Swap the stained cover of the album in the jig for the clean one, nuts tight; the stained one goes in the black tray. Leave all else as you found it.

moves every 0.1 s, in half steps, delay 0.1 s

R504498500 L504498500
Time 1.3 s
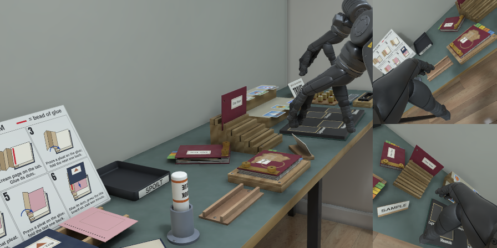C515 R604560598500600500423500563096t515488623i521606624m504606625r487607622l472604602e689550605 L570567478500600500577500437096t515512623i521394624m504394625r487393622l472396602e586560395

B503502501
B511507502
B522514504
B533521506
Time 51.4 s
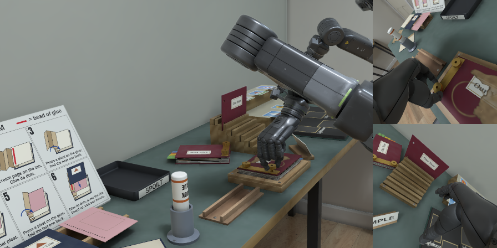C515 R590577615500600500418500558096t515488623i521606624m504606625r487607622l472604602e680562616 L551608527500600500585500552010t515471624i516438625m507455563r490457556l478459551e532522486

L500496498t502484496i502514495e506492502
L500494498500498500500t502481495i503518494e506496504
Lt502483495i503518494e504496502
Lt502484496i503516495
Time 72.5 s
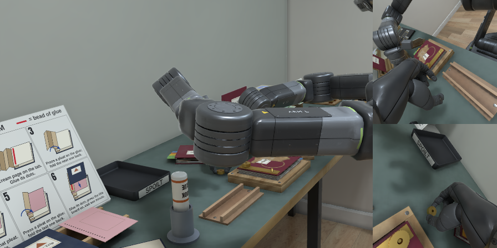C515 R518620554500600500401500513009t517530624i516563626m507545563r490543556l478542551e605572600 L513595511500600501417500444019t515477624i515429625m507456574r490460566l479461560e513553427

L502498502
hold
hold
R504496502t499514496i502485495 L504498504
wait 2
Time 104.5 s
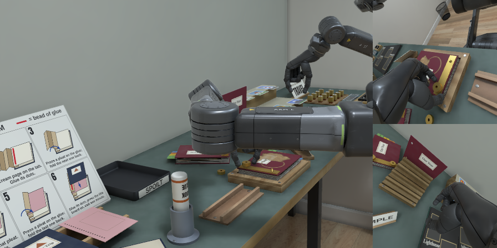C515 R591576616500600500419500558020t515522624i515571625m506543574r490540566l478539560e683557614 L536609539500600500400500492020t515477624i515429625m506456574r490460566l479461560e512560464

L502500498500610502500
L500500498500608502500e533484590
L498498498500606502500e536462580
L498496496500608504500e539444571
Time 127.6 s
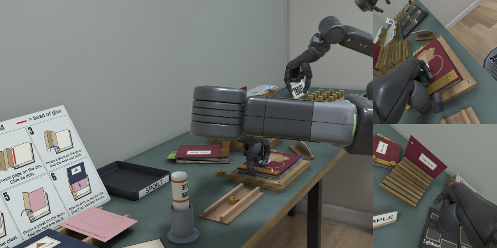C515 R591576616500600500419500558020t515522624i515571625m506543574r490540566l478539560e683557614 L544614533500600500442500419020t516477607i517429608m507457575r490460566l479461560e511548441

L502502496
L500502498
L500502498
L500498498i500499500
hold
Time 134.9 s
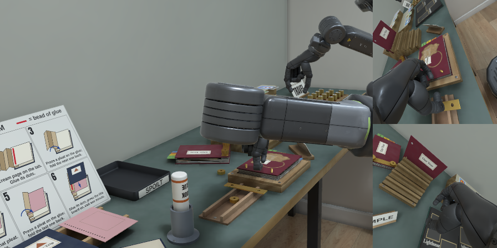C515 R591576616500600500419500558020t515522624i515571625m506543574r490540566l478539560e683557615 L544605519499600500470500405020t517477606i517428608m506457574r490460566l479461559e516542423

L506494500e504486502
Le502494500
hold
hold
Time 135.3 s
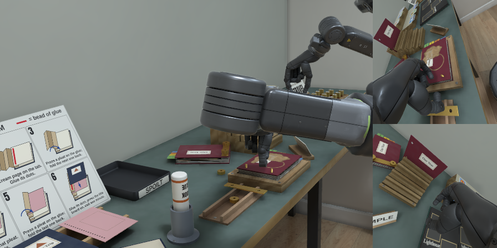C515 R591576616500600500419500558020t515522624i515571625m506543574r490540566l478539560e683557615 L546604520499600501473500404020t517477606i517428608m506457574r490460566l479461559e516540423

hold
B503500500
B513500500
B526500500
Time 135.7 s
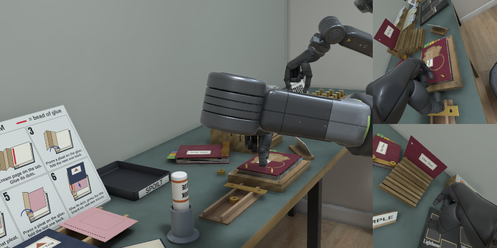C515 R591575616500600500419499558020t515522624i515571625m506543574r490540566l478539560e681557616 L545604520499600501473501404020t517477606i517428608m506457574r490460566l479461559e514540425

L494502502498500498500 B536500500
B535500500
B524500500
hold
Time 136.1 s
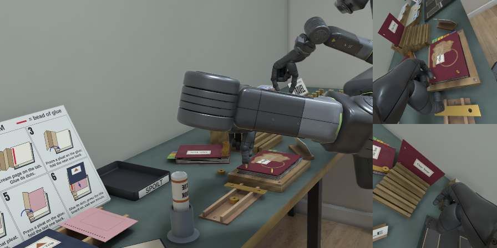C515 R577577625500600500419501558020t515522624i515571625m506543574r490540566l478539560e670557624 L532605529501600499473500404020t517477606i517428608m506457574r490460566l479461559e503540433

hold
hold
hold
hold
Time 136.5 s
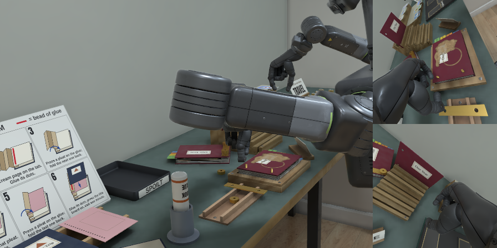C515 R579575624499600501419499558020t515522624i515571625m506543574r490540566l478539560e671557624 L534603528499600500473500404020t517477606i517428608m506457574r490460566l479461559e503540432

hold
hold
hold
hold
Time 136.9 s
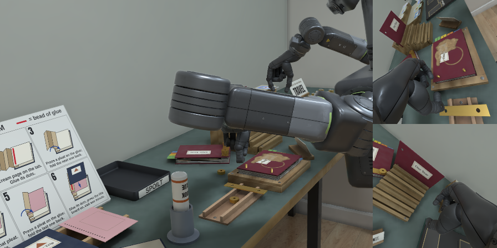C515 R578576625500600500419500558020t515522624i515571625m506543574r490540566l478539560e670557624 L532604529500600500473500404020t517477606i517428608m506457574r490460566l479461559e503540433

hold
Li500499500
Lt500507507i499490504m499498507r500500503
Lt500523514i500470507m498483528r499498517l501503508
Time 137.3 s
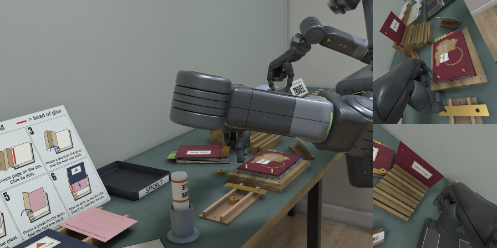C515 R578576625500600500419500558020t515522624i515571625m506543574r490540566l478539560e670557624 L533604529500600500473500404021t517478606i516427608m506456574r490460566l479461559e503540433

Lt500541510i502456502m497446539r496469544l498490534
Lt497548494i505459495m498425525r494429541l493451543
Lt497535487m500433503r497415515l490416513
Li503488494m501464492r501442493l492431491
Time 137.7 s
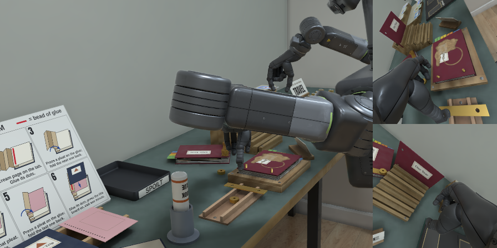C515 R578576625500600500419500558020t515522624i515571625m506543574r490540566l478539560e670557624 L533604529500600500473500404096t516526615i519378611m503392616r485410616l474431605e503540433

Lt500505494i501495497l498466482
Lt501501498r502494496l500490490
L504498500500498500500t501496504i500503503m500504504r501504504l503503503
L508494505500488500500i500504505r500504504
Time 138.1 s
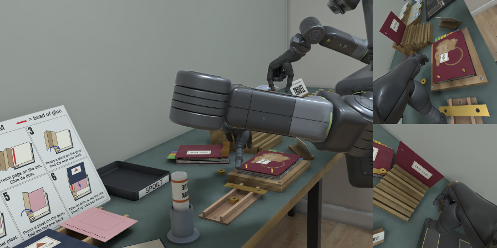C515 R578576625500600500419500558020t515522624i515571625m506543574r490540566l478539560e670557624 L533604529500600500473500404096t515536607i521371607m504370608r488370605l470377586e503540433

L517492511500476500500t500496504m500505504r500505504
L525490518500462500500t500496503i500504504m500506504r500505504
L532488526500450500500i500506504m500505504l500501501
L536488529502444500500t500497502
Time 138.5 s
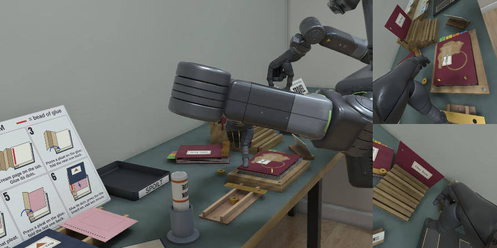C515 R578576625500600500419500558020t515522624i515571625m506543574r490540566l478539560e670557624 L537603532500600499495499400096t515530612i521376613m504377615r488377611l472382591e503534441

L538492531502444500500t500497502
L536496531500444500500i500502501m500501500e508466602
L536498529500444500500t500502499i500499500e516468611
L538500529502442500500t500498501i500501501e527470618
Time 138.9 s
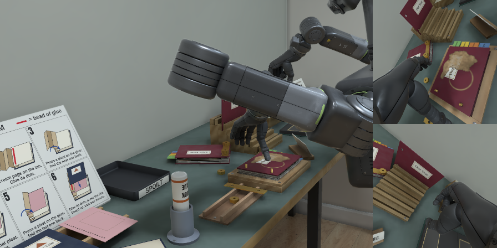C515 R578576625500600500419500558020t515522624i515571625m506543574r490540566l478539560e670557624 L544602539500600499535499406096t515527615i521381615m504380616r488379613l471383592e505527462

L536504529502442500500t500499500i500499500m500499500e535476620
L534508528500444500500t500499500e541484615
L532510524500450498500e543488599
L525508518502462498500e540496575
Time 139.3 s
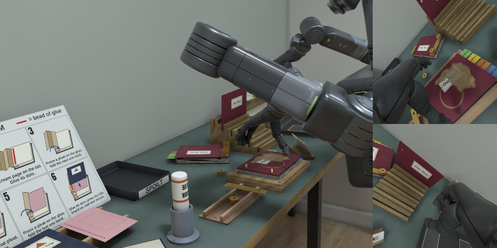C515 R578576625500600500419500558020t515522624i515571625m506543574r490540566l478539560e670557624 L552603546500600500571500429096t515526615i521380615m504379616r488379613l471383592e514523486

L517504511500474500500
L508502503500488500500
hold
hold
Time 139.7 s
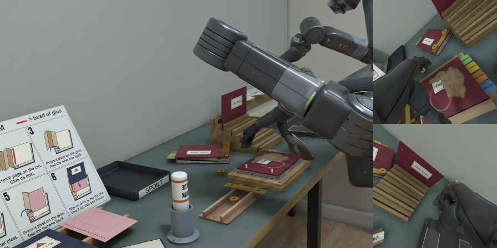C515 R578576625500600500419500558020t515522624i515571625m506543574r490540566l478539560e670557624 L555605549500600500581500442096t515526614i521379615m504379616r488379613l471383592e517523492

hold
L500512498
L500528498
L500534498
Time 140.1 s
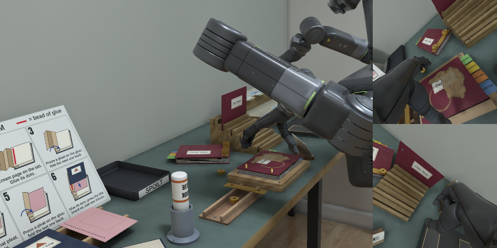C515 R578576625500600500419500558020t515522624i515571625m506543574r490540566l478539560e670557624 L555607549500600500581500441096t515526614i521379615m504379616r488379613l471383592e517525494

L500532496
L500528496
L500522496
L500512498
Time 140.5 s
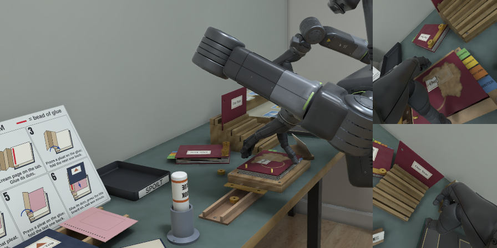C515 R578576625500600500419500558020t515522624i515571625m506543574r490540566l478539560e670557624 L555614548500600500581500441096t515526614i521379615m504379616r488379613l471383592e516529497

hold
hold
Lt500498502i500505503m500503502r500503502l500503502
Lt500492505i500510506m500509506r500509506l500508507
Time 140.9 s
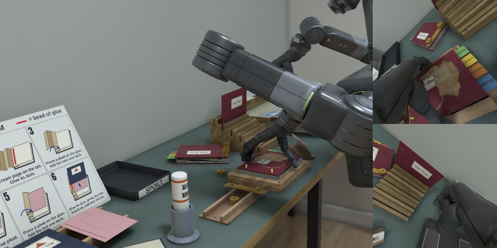C515 R578576625500600500419500558020t515522624i515571625m506543574r490540566l478539560e670557624 L555615548500600500581500441096t515526615i521381616m504380617r488380613l472384593e516529497

Lt500489507i500512508m500512508r500512508l500510508
Lt500492505i500501501m500505503r500505503l500504504
Lt500500499i500504501m500500499l501505503
Lt501497500i500506502m500500499r500503501
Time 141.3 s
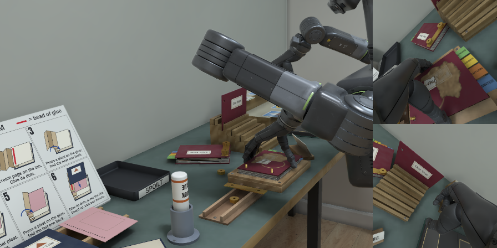C515 R578576625500600500419500558020t515522624i515571625m506543574r490540566l478539560e670557624 L555615549500600500581500441096t515523618i521385619m504386622r488386618l472393601e516529497

Lt501492502i500508503m500503500r500502501
Lt500489504i500508503m500504501
Lt500491503r500503501l499497498
Lt499492502
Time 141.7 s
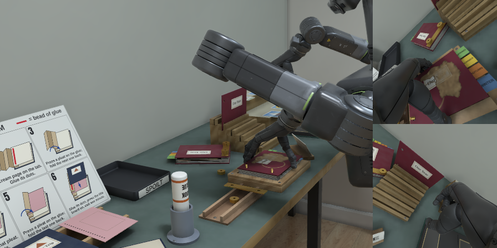C515 R578576625500600500419500558020t515522624i515571625m506543574r490540566l478539560e670557624 L555615548500600500581500441096t516521618i521385619m504387621r488386618l473398603e516529497

hold
Li500510504
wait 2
Rt500497501i500505502m500500505r500500501 Lt497494502
Rt500486502i500515502m499502520r500498512l501499504
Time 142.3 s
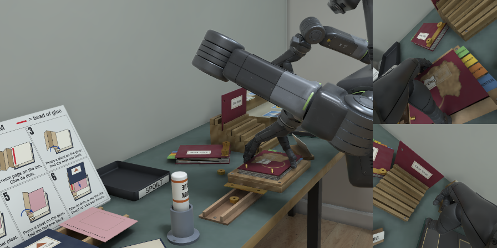C515 R578576625500600500419500558022t515521625i515573626m506543575r490540566l478539560e670557624 L555615548500600500581500441096t516520618i521385619m504386621r488386618l473398603e516529497

Rt500475501i502522501m498522542r498512541l501500525
Rt500472498i503526498m498555544r497539553l497524545
Rt500480497i502518497m499552527r497564538l492559537
Ri504510497m500534506r500547514l493561514
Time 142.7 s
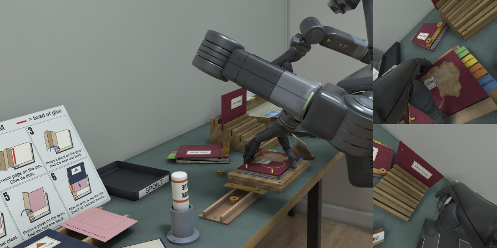C515 R578576625500600500419500558090t515492624i518602625m504590626r487578623l475565608e670557624 L555615549500600500581500441096t515521618i521385619m504387621r488386618l473398603e516529497

Ri503503499m500517499r501523500l497535497
Rr500511498l500511495
Ri501501500m500505500l500506497
Rl500504498
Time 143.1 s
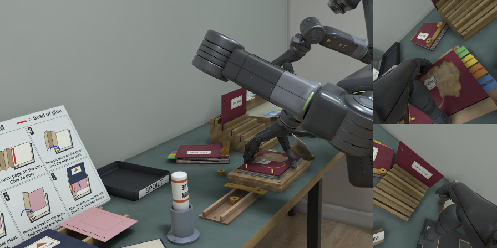C515 R578576625500600500419500558096t515488623i521606624m504606625r488605622l472602603e670557624 L555615548500600500581500441096t515521618i521385619m504387621r488386618l473398603e516529497

hold
hold
Rl500501500
Lt497493502m500504501r501502501
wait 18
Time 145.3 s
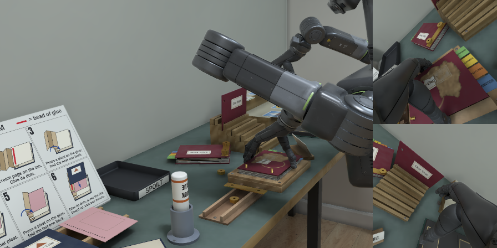C515 R578576625500600500419500558096t515488623i521606624m504607625r487606622l472603603e670557624 L555615548500600500581500441096t515521618i521385620m505387621r488386618l472397603e516529497

Lt499494501m501505501r499503501
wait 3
R498492506492500507500t500508501i500492501m500497500r500498500l500497502 L502492498
R495486516483500513500t500513501i500487501m500491500r500492500l500493504 L500484498
R492482529471498520500t500515501i500485501m500488500r500489500l500490505 L500478498
R485478539464498527500t500513500i500487500m500488500r500489500l500490504 L500474498t498494502m500505501r501502500
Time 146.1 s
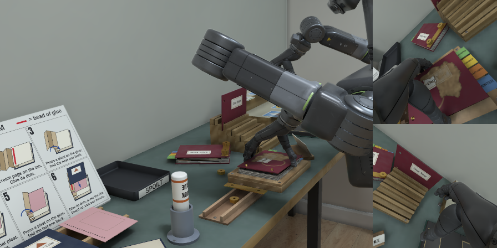C515 R577574627493599491419500558084t515498624i521595625m504600625r487600622l472598606e673558623 L555613548500600500581500441096t515521618i521386620m505387621r487386618l472396603e516528496

R480476550460500533500t500513500i500487500m500488500r500489500l500490503 L496456498500498500500e505470480
R474476550462500533500t500514500i500488500m500488500r500489500l500489501 L486440497500492500500e504462468
R468480551464500529500t500514500i500488500m500488500r500489500l500487500 L454450495504476500500t499493502r499500500e495478462
R458484549466500527500t500511500i500488500m500488500r500489500l500489500 L419474494506460502500e483494461
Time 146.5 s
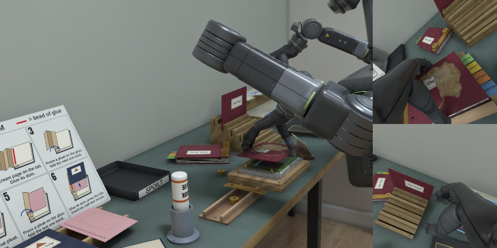C515 R571569637471589463418498558051t515515624i521578625m504584625r487586622l472583609e673560623 L553603549500600501584500445096t515521618i521386620m505387622r488386617l472396603e516522489

R451488548474500522500t500509500i500490500m500488500r500488500l500489500 L401490495506450502500e482502467
R451494544479500518500t500503500i500495500m500488500r500488500l500495500 L399496495506448502500e482508473
R456496533485500513500t500502500i500497500m500495500r500494500l500495500 L401498495506450502500e484512479
R464496525489500511500t500499500i500499500m500500499r500495500 L401498493506448502500e487512483
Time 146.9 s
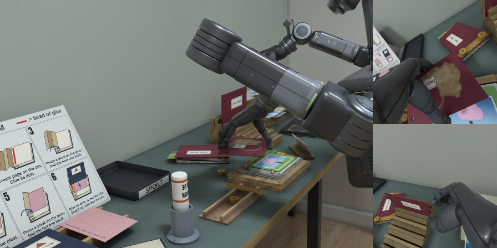C515 R560567648459574447419497558029t515525624i521567625m504569625r487571622l472571609e664561626 L531601548499600505598502479096t515521618i521386620m505387622r487385617l472396602e512524482

R481496511t500504499i500497499m500500499 L403498493506450502500e487514487
Rt500501500i500499500m500498500 L401498495506448502500e487518493
Rt500502500i500499500m500500501 L401498495506448504500e490516497
R502498496500500500500t501507499i500497500m500499500 L401498495506450504500i499509503r501501500e492518503
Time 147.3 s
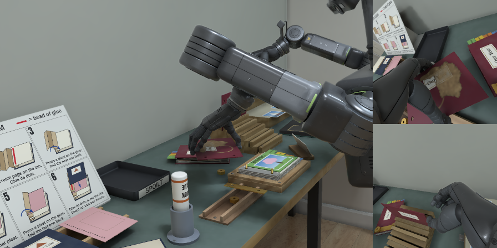C515 R557567650457571444419496558025t515526624i521565625m504568625r487567622l472569609e661562626 L509601548496600508598503518096t515521618i521386620m505387622r487385617l472396602e509527480

Rt500501500i500501500m500498500 L401498495506450502500e494516506
Rt500503500i500499500m500498500 L401498495506448502500
Rt499497500i500502500 L401496495506448504500
Rt500498500 L401500495506450504500
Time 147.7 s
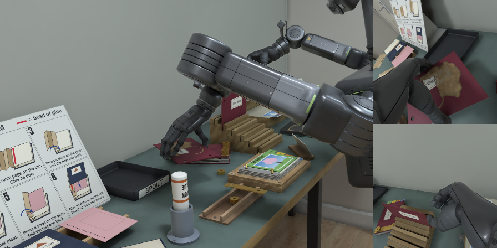C515 R557567650457571444419496558021t515530624i521564625m504567625r487567622l472569609e661562626 L487601548491599510584502555096t515521618i521386620m505387622r488385617l472396602e508532482

L399502495506454502500
L398506498506460502500
L399516495504470502500
L405526495502484502500e505546538
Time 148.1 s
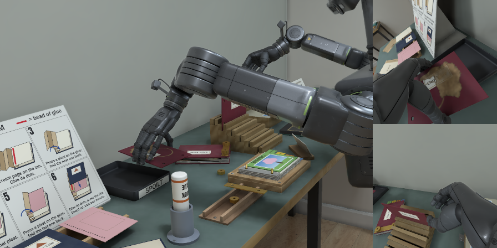C515 R557567650457571444419496558024t515528624i521566625m504566625r487567622l472569609e661562626 L465603547487599510561500579096t515521618i521386620m505387622r488385617l472396602e507541489

L423524496e506538534
L448516498
L476508498
L494502496500500502500
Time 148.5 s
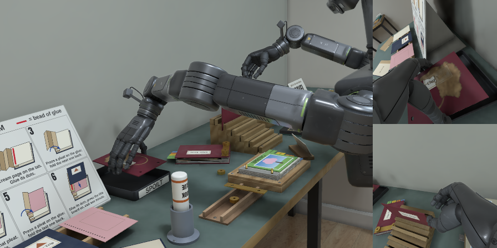C515 R557567650457571444419496558024t515528624i521566625m504566625r487567622l472569609e662562626 L450608547487599510558500582096t515521618i521386620m505387622r488385617l472396602e508547494

hold
hold
R493510488 L490510501t500490504i500510504m499506502
R484526477498500500500 L482524501t500479506i500516505m499509502r500502501
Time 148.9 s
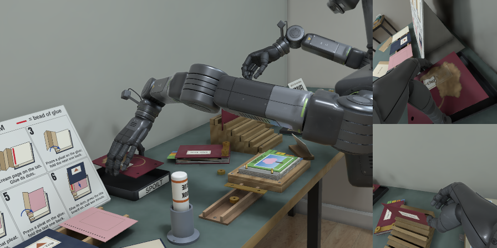C515 R557567650457571444419496558024t515528624i521566625m504566625r487567622l472569609e662562626 L450608547486599510558500582096t515521618i521386620m505387622r488385617l472396602e508547494

R476538470 L486532501t501471507i499520506m500512502r500503501e501538514
R471542466t500501500i500499500m500498500r500496500l500497500 L492532499502498502500i499520506
R475538466t500503500i500496500m500495500r500494500l500494500 L498528496t500467506i499524507m500515503r500504501l500501501
R482532469r500494500 L502522496t499467506r500503501
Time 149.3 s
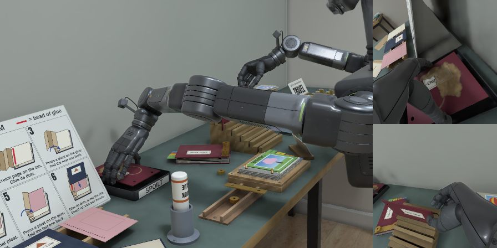C515 R550577643457570443419497558021t515529624i521564625m504564625r487564622l472566609e661565626 L447616548486598510557500582096t516520619i521386620m504388622r488386617l472396603e508554496

R486524475t500503500i500496500m500495500r500494500l501494500 L502516498
R489518481t500503500i500496500m500495500r500494500l501494500 L502512498t499476506i500518506m501511503r500502501
R493508486i500496500m500495500r500494499l500494500 L502506498t499492503i500506503m500504501r500501500
R498502494t500503500i500496500m500495500r500494499l500494500 Lt500500499i500500499m500500499r500500499l500499499
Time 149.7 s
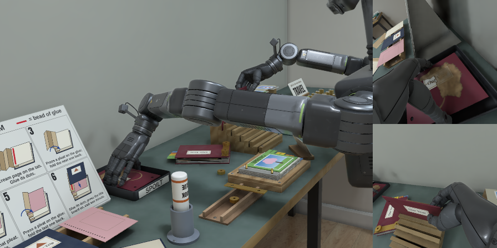C515 R548581639457570443419496558012t515532624i521560625m504559625r487557622l473559610e661566626 L447619548485598510557500582096t516520619i521386620m504388623r488386617l472397603e508556497

Rt500503500i500496500m500495500r500495500l500495500 Lt500501499i500499499m500499499r500499499l500498499
Rt500503500i500496500m500495500 Lt500501499i500498499m500498499r500498499l500497498
Rt499504500i500495500m500496500r500501500 Lt498502499i500498499m500498498r500497498l500497498
Ri500495500r500501499 Lt501503497i500497497m500497497r500496498l500496497
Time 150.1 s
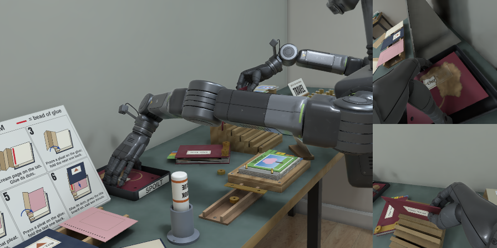C515 R548582639457570444419496558003t515536624i521554625m504553626r487553622l472553610e661566626 L447620548485598510557500582096t516523618i521383618m504385621r488384615l473396602e508556497

Rt500504500m500500499 Lt504504497i500498498r500498499l500498498
Rt501511496i500495497m500496497r500498499l500496500 Lt500503497r500501501
Rt503523490i499489494m501492496 Lt499504497m500496498l500498499
Rt504532483i498483491m501489494r501496499 Lt499504497l499496497
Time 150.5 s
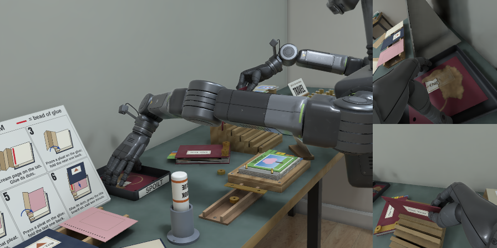C515 R548582639457570443419496558000t515539624i521552625m504553625r487553621l472551610e661566626 L447620548485598510557500582096t517523616i521381616m504385619r488383615l473396602e508556497

Rt504530485 Lt499505497
Rm501488495r501496498 Lt501506497m500496499l499496497
Lt502506497
Rt503530484m500489495 Lt501503499i500502501r500499499l499490493
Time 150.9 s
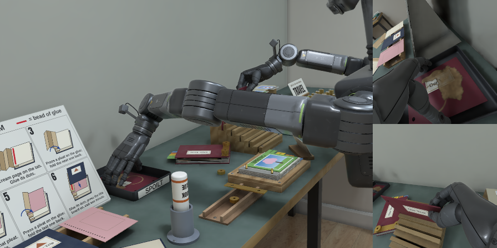C515 R548582639457570444419496558000t517539624i525551624m507551626r488552621l472549610e661566626 L447619548485598510557500582096t514523616i521381616m504384619r488383615l473394601e508556497

Lt501500500i500505502m500499500
Lt500491503i500509503m500502500
Lt501481506i500512504m500506501
Lt501479506i500511504m500506501
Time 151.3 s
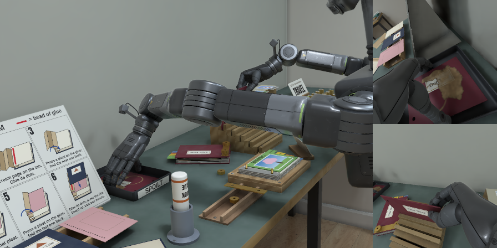C515 R548582639457570444419496558000t517539623i525551624m506551626r488552621l472549610e661566626 L447619548485598510557500582096t515513620i521391620m504387619r488382614l472386595e508556497

Lt500511496i500492497m500496499
Lt499519494
R500496496 Lt499518493
Lt500505498
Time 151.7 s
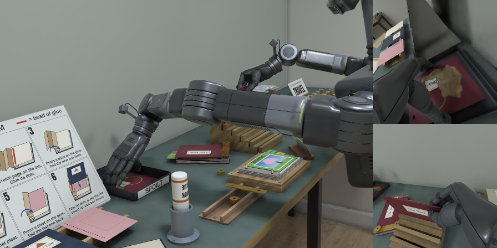C515 R548582639457570444419496558000t517539623i525551625m506551626r488552621l472549610e661566626 L447619548485598510557500582096t515523617i521383617m504384619r488382614l472386595e508556496

L502498496m500498500
L502496494t500502499
Lm500498499
hold
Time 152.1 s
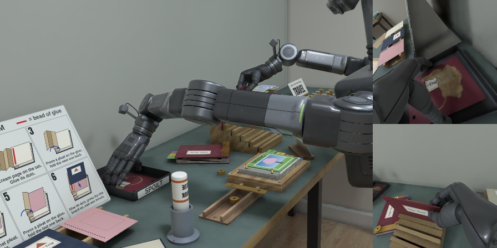C515 R548582639457570444419496558000t517539623i525551625m506551626r488552621l472549610e661566626 L447619547485598510557500582096t515523617i521383617m504383619r488382614l472386595e508556496

Rt504530485i495483492m499489494 Lt500502498
hold
R502490498 L502488498t500503498m499498499
R502478498 L502470498t503503499
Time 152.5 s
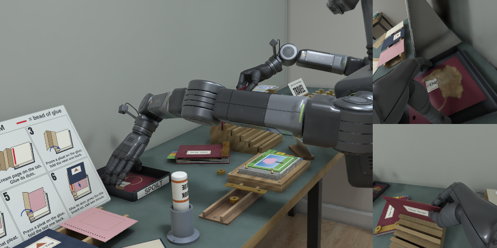C515 R548581639457570444418496558000t515540623i519551625m504552626r488552621l472549610e661566626 L447619547485598510557500582096t515524616i521383617m504382618r488382614l472386595e508555496

R504466496i500484492 L500450498m500499500
R504460496 L502436498t500500501m500501501
R503458488495500492500 L504420496500502500500t498499501
R502460472489502483500e474476506 L506408496
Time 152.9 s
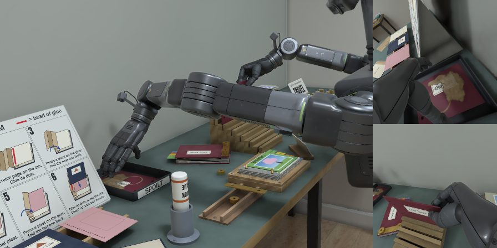C515 R548574638458570443418499558000t517540623i522552625m504551625r488550620l472549610e660564627 L447606548485598510557500582096t516525616i521383617m504382618r488382614l472386595e508549495

R501472456482502473500i497482491r500499500e470474504 L522410498498510498500t499505496i500495496m500495496r500494496l499495496e507444487
R500494442475500466500e464480505 L552432500498522498500
R501510438471498460500 L572456501496530500500i500496497l499496496
R501516434471498458500 L582474500496534498500l500498498
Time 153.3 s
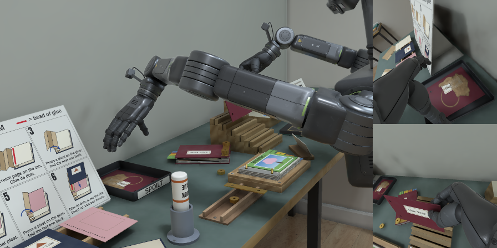C515 R549572627475567431422528556000t517540623i523552625m504551625r488550620l472549609e653559628 L457591548487599510569502573096t515530613i521378613m504377615r488377611l471382591e508536487

R499516436473500460500t503530484i496481490r500498499 L584484502496536498500
R499516438473500460500 L584486502496536498500
R501516434471500460500 L587486504496538498500
R503518434471500460500 L585486504496536498500e507472479
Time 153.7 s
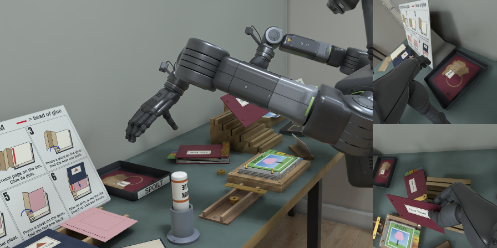C515 R550576613493556417436561546000t517540623i521553625m504550625r488549620l472549609e644558628 L475588549490599510586503551096t515530612i521378613m504377615r488376611l471380590e507530478

R503520432473500460500 L587486504496536498500
R503522428473498460500 L587484504496536496500
R502526420471498460500e460504497 L585486504496538496500
R503528412471500460500 L584486502496536498500
